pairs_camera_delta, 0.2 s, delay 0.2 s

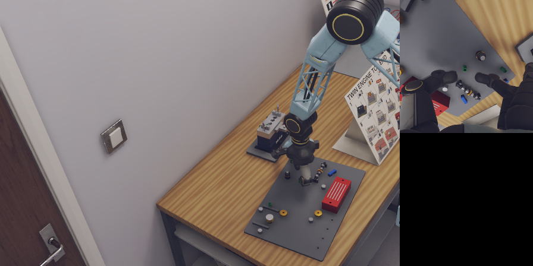R 359 147 1878, 13 70 70, -19 -68 71, 35, tips 0 -31 158, 30 124 157, 0 28 160, -30 125 157. Camera 1424, -14 -75 -65

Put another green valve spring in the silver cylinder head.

position x=+2 y=+14 z=+10 grip=-10 thumb thumb_x=+0 thumb_y=+5 thumb_z=+0 middle middle_x=+0 middle_y=-5 middle_z=+0 ring ring_x=+0 ring_y=+1 ring_z=+0
